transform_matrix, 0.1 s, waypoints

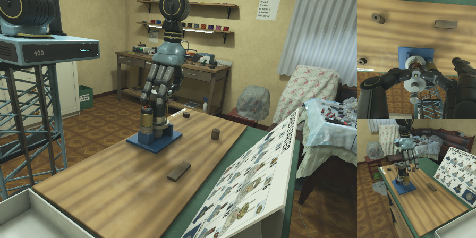R 591 112 210, 0 0 -100, -10 -100 0, 17, tips 0 -22 157, 30 96 176, 0 18 159, -30 102 174. Base. Camera 913 -564 426, -35 86 -38, 91 41 10
matrix: 0.995 -0.097 0.004 0.591 -0.097 -0.995 -0.004 0.112 0.004 0.003 -1.000 0.210; gripper: 0.017; thumb: 0.000 -0.022 0.157; index: 0.030 0.096 0.176; middle: 0.000 0.018 0.159; ring: -0.030 0.102 0.174
base: 0.000 0.000 0.000

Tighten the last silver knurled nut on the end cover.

matrix: 0.746 -0.666 0.009 0.589 -0.666 -0.746 -0.002 0.111 0.008 -0.005 -1.000 0.210; gripper: 0.003; thumb: 0.000 -0.010 0.151; index: 0.030 0.094 0.176; middle: 0.000 -0.001 0.148; ring: -0.030 0.109 0.170
